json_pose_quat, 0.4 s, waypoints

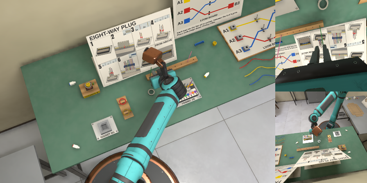R 546 -198 150, 69 17 -70, -25 97 -2, 13. Camera -30 -27 1392, 37 -5 -93, -14 -99 0
{"arm": {"position": [0.546, -0.198, 0.150], "rotation": [0.386, -0.120, 0.914, 0.041], "gripper": 0.013}}

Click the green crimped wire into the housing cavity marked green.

{"arm": {"position": [0.583, -0.181, 0.139], "rotation": [0.390, -0.122, 0.912, 0.040], "gripper": 0.014}}
